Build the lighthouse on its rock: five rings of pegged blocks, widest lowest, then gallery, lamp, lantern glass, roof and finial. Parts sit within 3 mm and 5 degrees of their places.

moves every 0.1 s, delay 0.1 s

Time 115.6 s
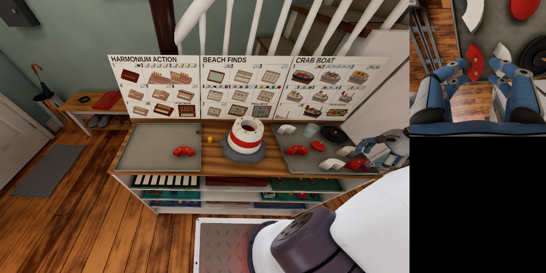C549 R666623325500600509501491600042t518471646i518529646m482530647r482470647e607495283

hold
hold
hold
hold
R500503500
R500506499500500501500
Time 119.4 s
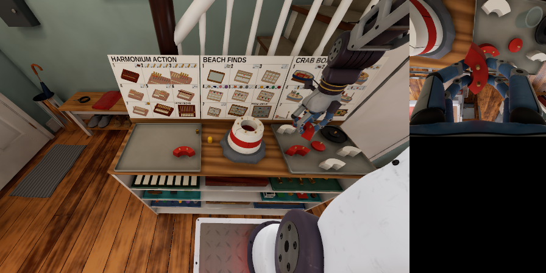C549 R590593342510599502599489508027t517478645i518521645m482522646r482479645e558472271

R434501516501537501500
R438500515501535501500
R445501513500531500500
R461504509500523501500i499461478m499459478r499540478
R476505506500514501500i499461478m499459478r499540478
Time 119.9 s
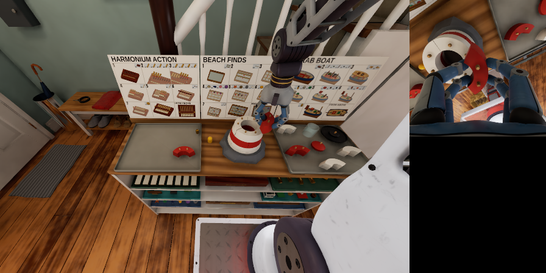C549 R557594349510599496585490449027t517478645i518521645m482522646r482478645e548473277

R489505503500507501500i499461478m499459478r499540478
R494504502500503501500i499461478m499459478r499540478
Ri498461478m498459478r498540478
Ri498461478m498459478r498540478
Ri498461478m498459478r498540478
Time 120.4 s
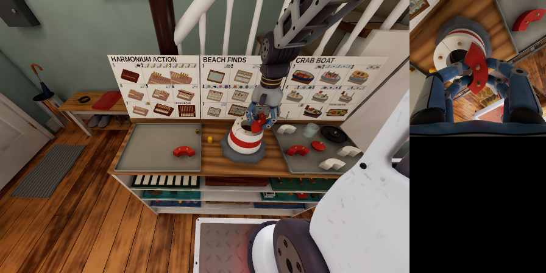C549 R554595350508600496582491443027t517478645i518521645m482522646r482478645e548474279

Ri498461478m498459478r498540478
Ri498461478m498459478r498540478
Ri498461478m498459478r498540478
Ri498461478m498459478r498540478
Ri498461478m498459478r498540478
Ri498461478m498459478r498540478
R500501500i498461478m498459478r498540478
R501503500501501500500i498461478m498459478r498540478
R501504500i498461477m498459478r498540478
R501504500501501500500i498461477m498459478r498540478
R501504500i498461477m498459478r498540478
